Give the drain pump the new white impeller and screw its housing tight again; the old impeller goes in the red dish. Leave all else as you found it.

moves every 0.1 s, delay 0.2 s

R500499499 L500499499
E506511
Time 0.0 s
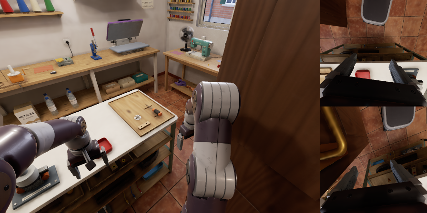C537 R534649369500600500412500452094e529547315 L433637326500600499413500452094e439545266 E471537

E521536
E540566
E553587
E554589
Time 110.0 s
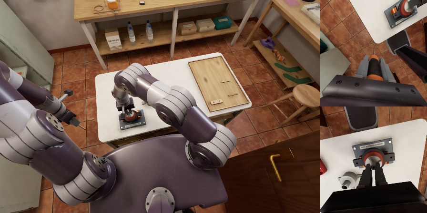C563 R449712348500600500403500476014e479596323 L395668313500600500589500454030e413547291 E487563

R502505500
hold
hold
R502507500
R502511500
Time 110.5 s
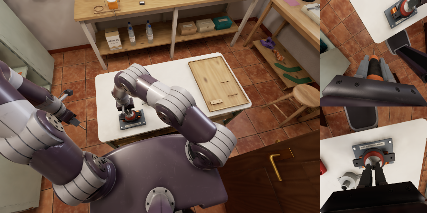C563 R449712348500600500403500476014e479597323 L394668313500600500589500454030e413547292 E487563

R502516500
R503519500
R503518500
R503519500
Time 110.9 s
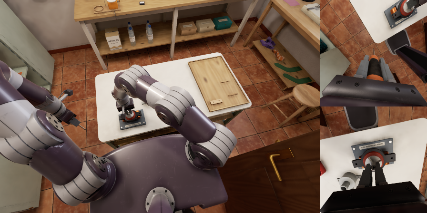C563 R449714349500600500403500476014e478599324 L394668313500600500589500454030e413547292 E487563

hold
hold
R502509500
R503505500
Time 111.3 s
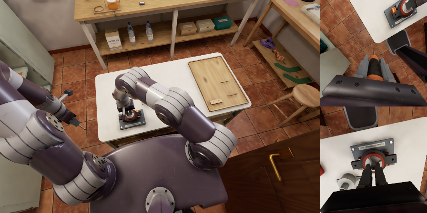C563 R448716349500600500403500476014e478601324 L394668313500600500589500454030e412547293 E487563

R503500500
R503496500
R503495500
hold
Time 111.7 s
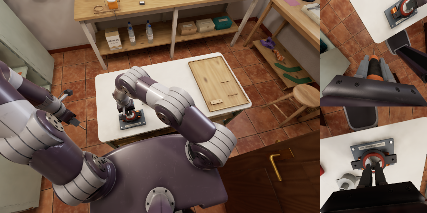C563 R449716348500600500403500476014e479600323 L395668313500600500589500454030e413547291 E487563

hold
hold
R502495500500500500520
hold
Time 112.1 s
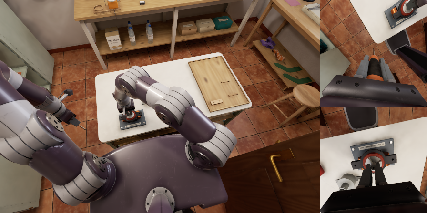C563 R450716347500600500403500476014e479600322 L395668313500600500589500454030e414547291 E487563

hold
hold
hold
hold
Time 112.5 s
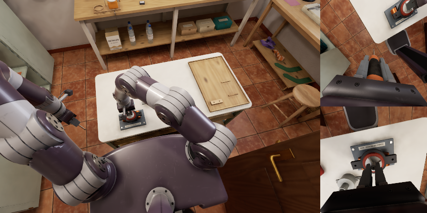C563 R450716347500600500403500476016e479600322 L395668313500600500589500453030e414547291 E487563

R502498500
R503492502
R506485505500500500526
R515482515
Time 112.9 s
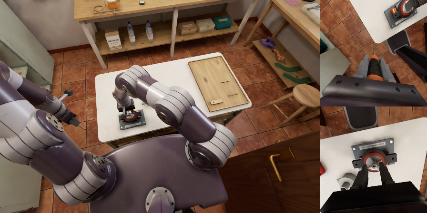C563 R450715348500600500403500476034e479599323 L395668313500600500589500453030e413547291 E487563

R525485525
R532495534
R535504539
R537508541
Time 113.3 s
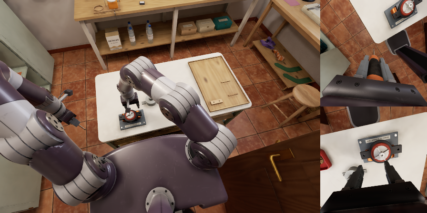C563 R457708356500600500403500476060e484593327 L395668313500600500589500454030e414547291 E487563

R537509540
R536509540
R534508537
R527506529
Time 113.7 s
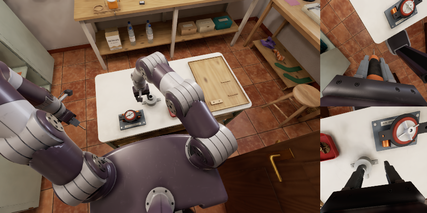C563 R472712374500600499403500476060e494598337 L395668313500600500589500454030e413547291 E487563

R518504519
R509501510
R503500503
hold
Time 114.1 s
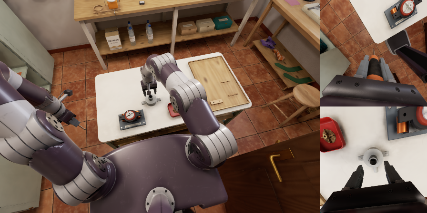C563 R482715385500600499403500476060e502604343 L394668312500600500589500454030e413547290 E487563

hold
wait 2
R501499499
R500499498
hold
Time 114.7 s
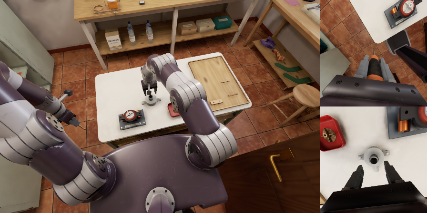C563 R482715385500600500403500476060e503605343 L394668312500600500589500454030e413547291 E487563

hold
hold
R501509500
R501521500
